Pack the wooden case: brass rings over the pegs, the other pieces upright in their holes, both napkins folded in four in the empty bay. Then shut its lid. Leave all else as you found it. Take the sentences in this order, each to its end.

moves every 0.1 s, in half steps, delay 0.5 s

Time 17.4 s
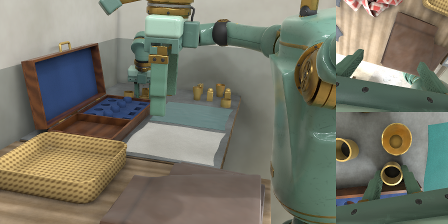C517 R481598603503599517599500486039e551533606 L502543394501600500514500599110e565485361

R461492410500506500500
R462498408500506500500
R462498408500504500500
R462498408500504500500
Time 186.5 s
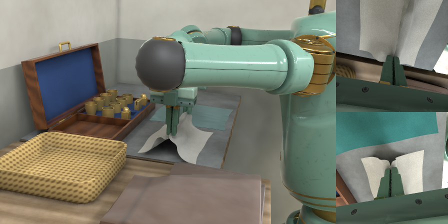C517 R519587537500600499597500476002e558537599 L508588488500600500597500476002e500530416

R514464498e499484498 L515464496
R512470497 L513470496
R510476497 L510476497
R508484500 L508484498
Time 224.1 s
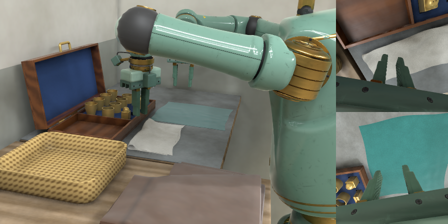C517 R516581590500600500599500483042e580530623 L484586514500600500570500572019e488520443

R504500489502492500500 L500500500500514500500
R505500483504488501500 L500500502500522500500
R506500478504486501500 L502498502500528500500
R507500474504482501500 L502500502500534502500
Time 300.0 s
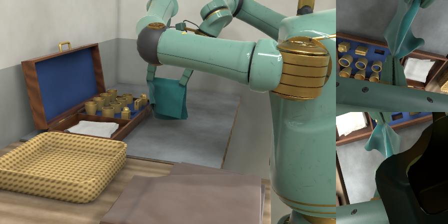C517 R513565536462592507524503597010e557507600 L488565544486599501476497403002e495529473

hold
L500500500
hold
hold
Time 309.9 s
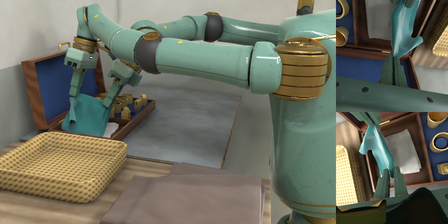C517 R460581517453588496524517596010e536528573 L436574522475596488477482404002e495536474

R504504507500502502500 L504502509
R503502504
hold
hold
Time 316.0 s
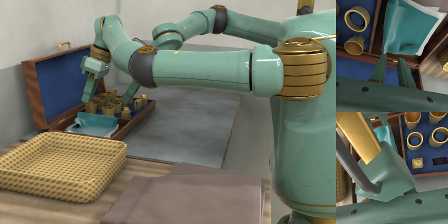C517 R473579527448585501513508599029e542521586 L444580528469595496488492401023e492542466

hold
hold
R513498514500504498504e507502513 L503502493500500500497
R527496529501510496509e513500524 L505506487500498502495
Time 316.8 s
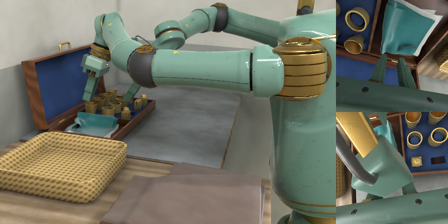C517 R474578527448586501513507599033e542520587 L444579527470595497488493401020e491542465

R565490574504522489500 L511518465501498504500
R565488576501522487508 L510520469
R565488574499524488500 L507520474500500502500
R564490572497528486509 L505518483
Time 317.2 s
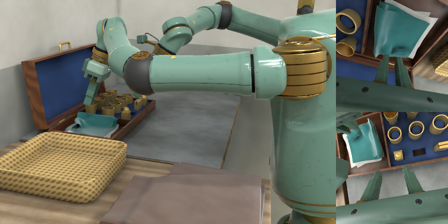C517 R484576539453588508524505597043e549517595 L446582521467594498489494401014e489546456

R566490572495528487500 L504518489500500500500
R566490572493528485509 L504518491
R566490572493530485500 L502518491
R566490570493530487510 L501520494
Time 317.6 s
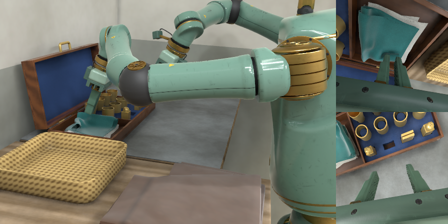C517 R497574554462591515540502592057e559514606 L448587515465594498490494401011e488549448

R565488568493530487500 L501520496
R565490566491530488507 L501520496
R556492560492528489500 L499518496
R548494551494524491504 L500516498
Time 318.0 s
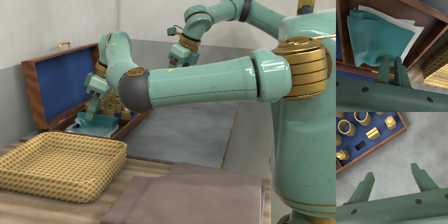C517 R510572569474595517557501582075e572513615 L448591513465594498490494401011e489552445

R535494540494520493500 L500512498
R526494527497514496500 L500508498
R515498513500508498500
R505498505
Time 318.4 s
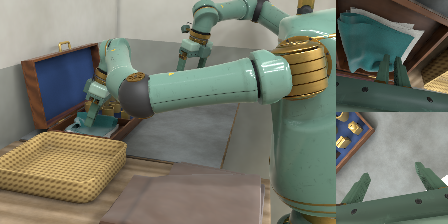C517 R523570583484598515573501568092e586514622 L448595512465594498490494401011e489554445

hold
hold
L496498501
L492498502
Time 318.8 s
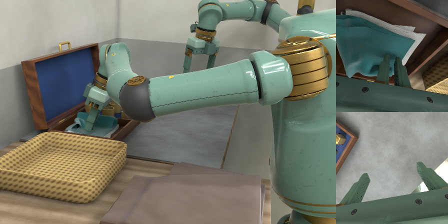C517 R529570589489598514580501560096e593515624 L448597512465594498490494401011e489555444

L486498503
L484498501
L480498502
L480498502
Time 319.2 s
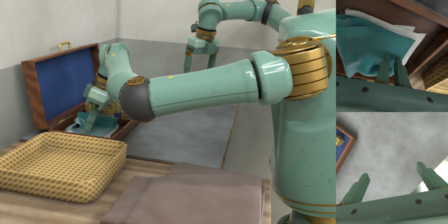C517 R528570589489598514580500560096e593515624 L448597512465594498490494401011e489555445

R502500500 L478496503500504500500
L478494501500510500497
L478492501500514502500
L480492500500514502500
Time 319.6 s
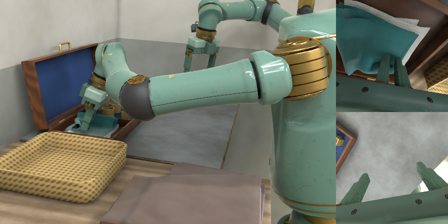C517 R528570589489598514580500560096e593515624 L444597512465594498490494401011e489555446

L480492502500510500505
L480490502
L482488502
L486486503
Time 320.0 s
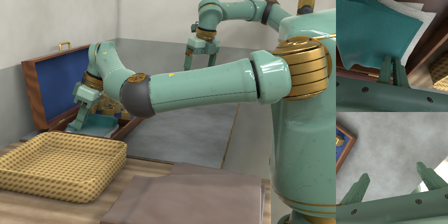C517 R528570589489598514580500560096e593515624 L439596513465594500484494401005e489554448

L491480504
L496476503
L502476502503500504503
L509478504503502505505
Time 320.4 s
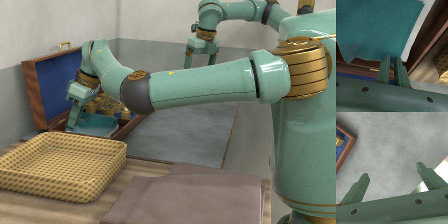C517 R528570589489598514580500560096e593515624 L435594513466594501480494402010e489553450

L511480504
L513482505501502504503
L513480505501502506500
L515480505503502505500
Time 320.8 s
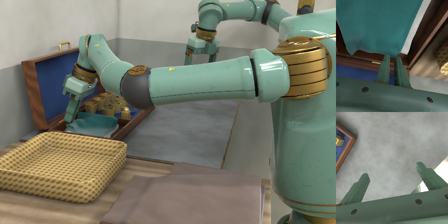C517 R528570589489598514580500560096e593515624 L434590514465594502480495402012e489551451

L515480503503502505500
L513482503501502506504
L511484506501502506500
L511486506
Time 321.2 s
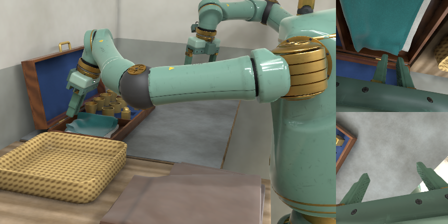C517 R528570589489598514580500560096e593515624 L436586515461592504478495403018e489550449

L509488502502500502500
L506490501500500502500
hold
hold
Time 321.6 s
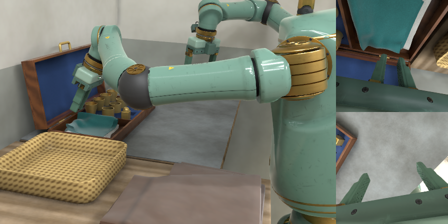C517 R528570589489598514580500560096e593515624 L439583516458590506477496403022e488549447

hold
E497492
E488469
E477441
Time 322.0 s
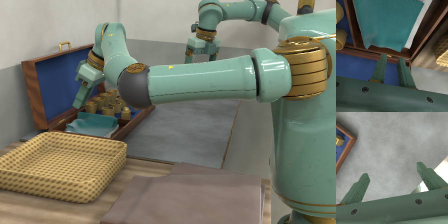C517 R528570589489598514580500560096e593515624 L440581517456590507477496403022e488549447

E470424
E471428
hold
hold
hold
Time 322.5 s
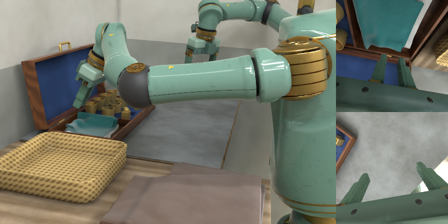C517 R528570589489598514580500560096e593515624 L440581517456590506477496403022e488549447

hold
hold
hold
hold
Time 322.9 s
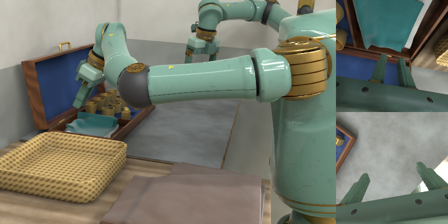C517 R528570589489598514580500560096e593515624 L440581517456590506477496403022e488549447

L506488504503500508506
L510474509505500513516
L515460512507500521500
L517450517510500528510
L517442524512500532500
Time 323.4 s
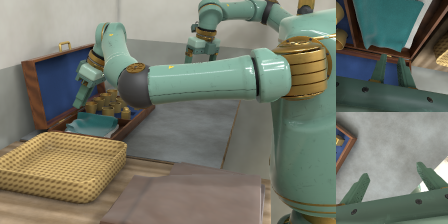C517 R528570589489598514580500560096e593515624 L440581517456590506477496403022e488549447

L515438529512502532512
L508436535510502533500
L503434544508500533512
L497430552508500535500
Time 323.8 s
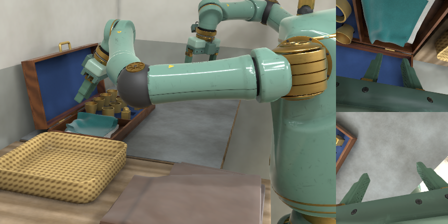C517 R528570589489598514580500560096e593515624 L443574519444582511477498403048e488548445

L491428557508500535513
L487432558508500535500
L483434559508500535507
L471446561507500531500
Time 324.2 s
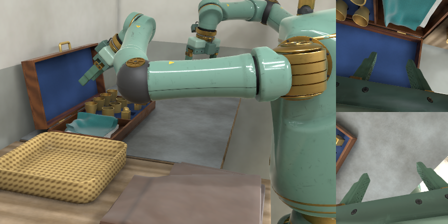C517 R528570589489598514580500560096e593515624 L445561526427566517477499403072e488545448

L458458560506500530500
L449478554505500526500
L448490544505502519504
L457498533503502514500
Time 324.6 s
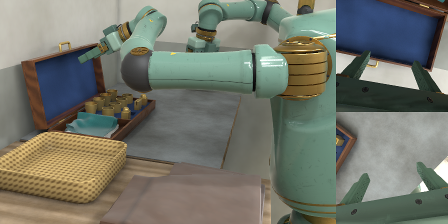C517 R528570589489598514580500560096e593515624 L442547539413545521477500403092e489541457

L470498522503502509500
L485500512502500506500
hold
hold
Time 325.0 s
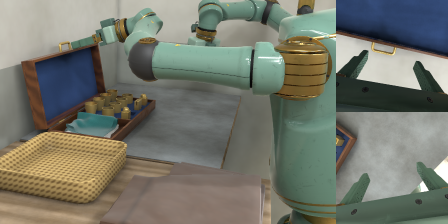C517 R528570589489598514580500560096e593515624 L432541550407529522477499403096e492538468

hold
hold
hold
Le499488496
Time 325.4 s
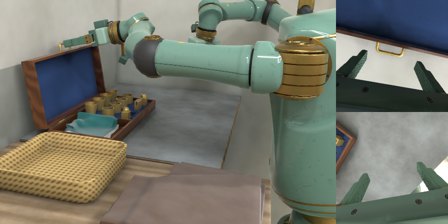C517 R528570589489598514580500560096e593515624 L428541554406524522477500403096e494537471

L502498499e499470496
L503496501e501456496
L503496501500502500500e501452502
L503496501e504450499
Le504462501
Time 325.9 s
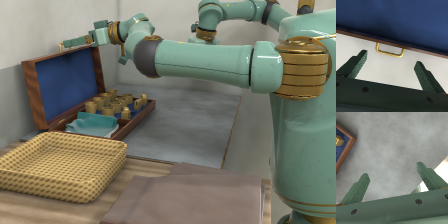C517 R528570589489598514580500560096e593515624 L428542554406524522477500403096e493536471

hold
hold
hold
L496502499500500500497
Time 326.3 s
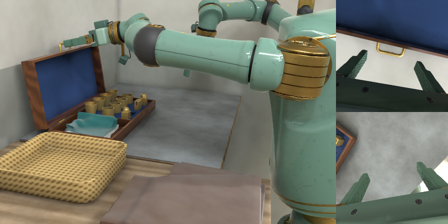C517 R529570589489598514580500560096e593515624 L428542554406524523477500403096e494527470

L490504502
L483506506
L479508507500500500495
L477510508
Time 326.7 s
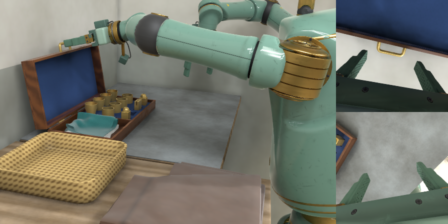C517 R528570589489598514580500560096e593515624 L428541554406524523476500403096e494525470

L477512508500500500497
L477510506
L481508505
L484504502
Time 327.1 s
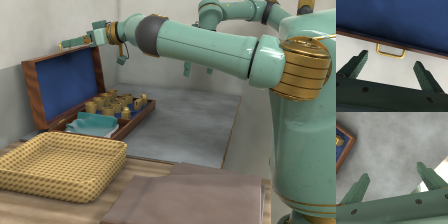C517 R528570589489598514580500560096e593515624 L425543554406524523477500403088e495526473

L490502502
hold
hold
hold
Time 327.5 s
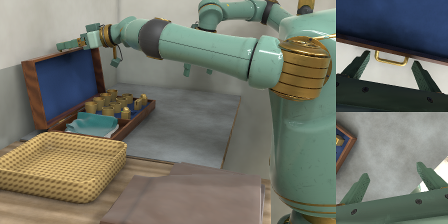C517 R528570589489598514580500560096e593515624 L420545556406524522477500403085e497528476

L500502500500500500496
L501504502
L501504502500500500496
L502500499
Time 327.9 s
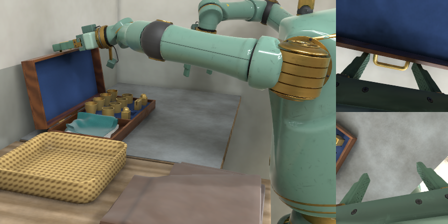C517 R528570589489598514580500560096e593515624 L418545557406524523477500403085e497529477

L502498499500500500496
hold
L502498499500500500496
hold
L501498497500500500496
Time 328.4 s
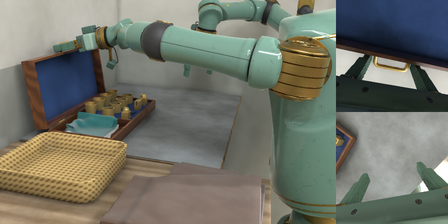C517 R528570589489598514580500560096e593515624 L418546557406524523477500403077e497529478

hold
L499498498501500502496
hold
hold
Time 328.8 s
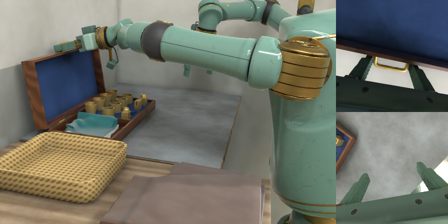C517 R528570589489598514580500560096e593515624 L418546557406524523477500403069e497529478

hold
hold
hold
hold
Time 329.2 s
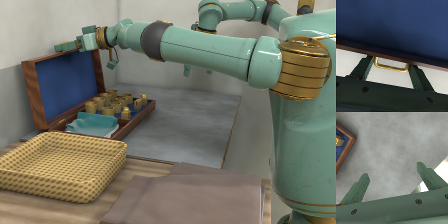C517 R529570589489598514580500560096e593515624 L418546557406524523477500403068e497529478

hold
L507496495502500499500
L517494494
L526490490
R501498497 L535490490
L540490488
L546490486e490488478
L547492487503498501500e493488479
L547494487
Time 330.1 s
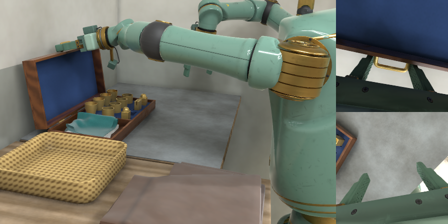C517 R528570589489598514580500560096e593515624 L420546557406524523476500403068e496529475

L548496487
L548498487
L548500487503500501500
L546502486
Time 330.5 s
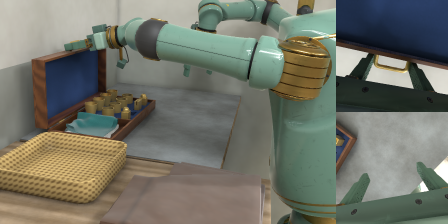C517 R528570589489598514580500560096e593515624 L429545554406524523476500403068e494527470

L548506485
L544508486503498501500
L536508489
L526504490e500500500
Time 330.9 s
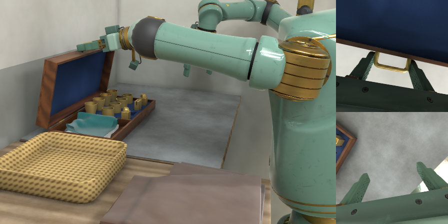C517 R528570589489598514580500560096e593515624 L439545552406523523476500403068e492527467

L515502495
L507498495
hold
hold
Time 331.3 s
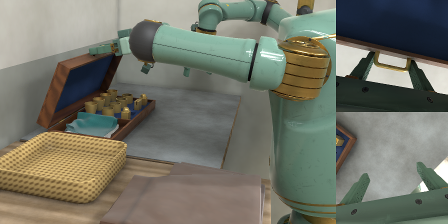C517 R528570589489598514580500560096e593515624 L448547550405522524476500403068e491529465

L509500497
L517504494
L527510492
L533516490
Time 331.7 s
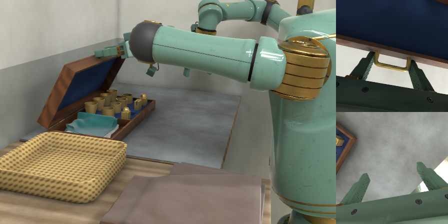C517 R528570589489598514580500560096e593515624 L451548549405522524476500403068e491529465

L539520490501498502500
L541524490
L541528490
L539532490503500501500
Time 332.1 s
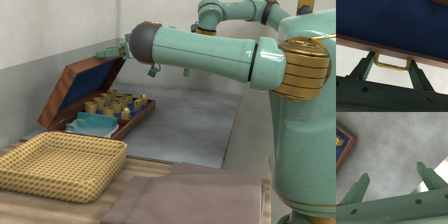C517 R528570589489598514580500560096e593515624 L453549549405522524476500403068e491530465

L537534491
L535536492
L533538492502500499500e504528505
L531542493
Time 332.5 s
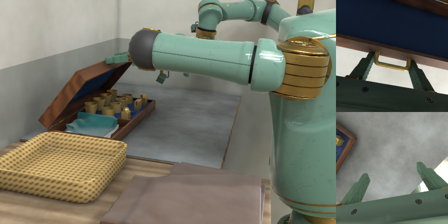C517 R528570589489598514580500560096e593515624 L460554547405520523476500403068e491535466

L530542494
L525542493501502502500
L519536495
L514528497
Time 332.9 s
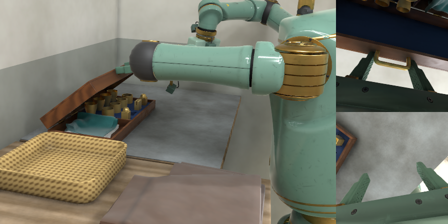C517 R528570589489598514580500560096e593515624 L468561545405519523476500403068e492541467

L506516498
hold
hold
hold
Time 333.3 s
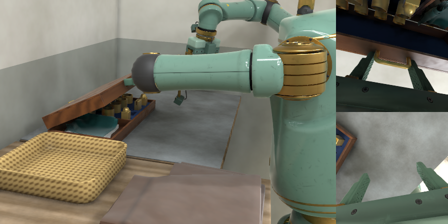C517 R528570589489598514580500560096e593515624 L474569543404518523476500403068e493549468

L502506499502500499500
L506514498
L509522497
L512530498
